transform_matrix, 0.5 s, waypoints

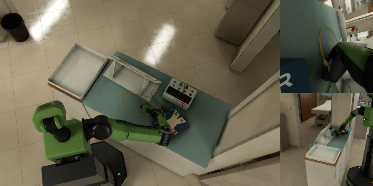R 289 -501 833, 49 -32 -81, 55 83 0, 11, tips 18 28 107, 18 64 108, 6 44 67, -10 41 59. Base. Camera -270 -246 2526, 37 -12 -92, -23 -97 3
matrix: -0.677 0.553 0.485 0.289 0.448 0.833 -0.325 -0.501 -0.584 -0.002 -0.812 0.833; gripper: 0.011; thumb: 0.018 0.028 0.107; index: 0.018 0.064 0.108; middle: 0.006 0.044 0.067; ring: -0.010 0.041 0.059
base: 0.000 0.000 0.000

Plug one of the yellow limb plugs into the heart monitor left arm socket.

matrix: -0.715 0.511 0.476 0.290 0.445 0.859 -0.254 -0.501 -0.539 0.030 -0.842 0.846; gripper: 0.010; index: 0.017 0.065 0.108; middle: 0.006 0.044 0.074; ring: -0.010 0.040 0.065
